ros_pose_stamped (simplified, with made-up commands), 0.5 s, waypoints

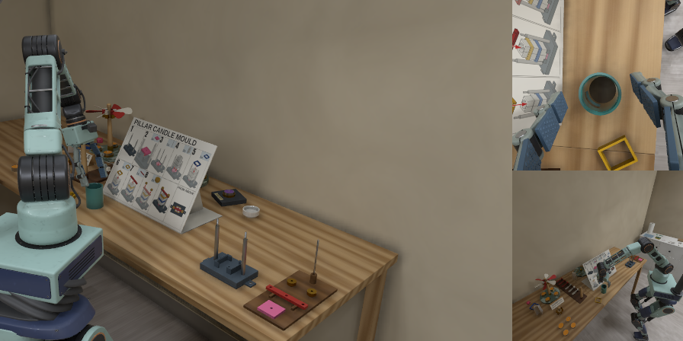R 527 149 109, -7 -31 -95, -98 20 0, 84. Base. Camera -970 -670 798, 92 16 -36, 20 -98 7
pose: {position: {x: 0.5274, y: 0.1490, z: 0.1085}, orientation: {x: 0.622, y: -0.766, z: 0.102, w: 0.126}}
gripper: {position: 0.0838}
base: {forward: 0.0000, left: 0.0000, turn_left: 0.000}

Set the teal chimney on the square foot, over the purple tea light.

pose: {position: {x: 0.5262, y: 0.1468, z: 0.0744}, orientation: {x: 0.622, y: -0.766, z: 0.102, w: 0.126}}
base: {forward: -0.0001, left: -0.0001, turn_left: 0.000}
